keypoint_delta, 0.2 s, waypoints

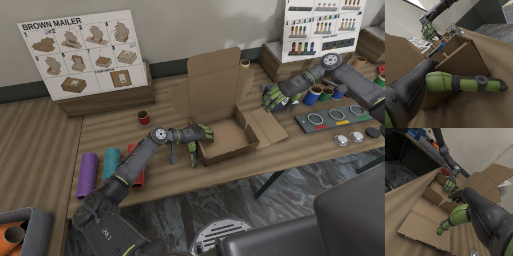R 326 553 491, -31 94 -11, -90 -33 -30, 90, tips 16 -6 124, 21 99 126, 4 99 125, -13 100 122, -28 101 104. L 33 675 403, 41 90 16, -85 44 -28, 80, tips 107 15 70, 21 -80 125, 4 -80 125, -12 -81 122, -28 -83 109. Base. Camera 686, -2 81 59, 100 3 0

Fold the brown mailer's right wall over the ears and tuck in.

R519504499467488490533512512t499518500i500480500m500481500r500483500l500485505 L497514499511498496502499494t500500500i500501499m500500500r500500500l500500500 B500500499
